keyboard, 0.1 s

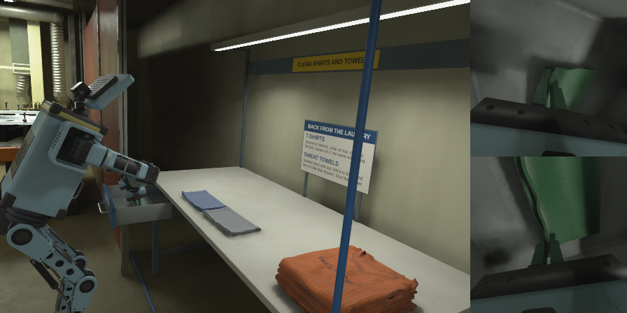R -520 703 1778, 17 98 10, 87 -19 45, 7. L -621 701 1966, 18 98 8, 87 -20 45, 8. Base. Camera 1404, 1 20 98, 100 -6 0

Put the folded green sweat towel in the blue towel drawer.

R> a2 f1 s2 x3 L> a3 f2 s1 x1
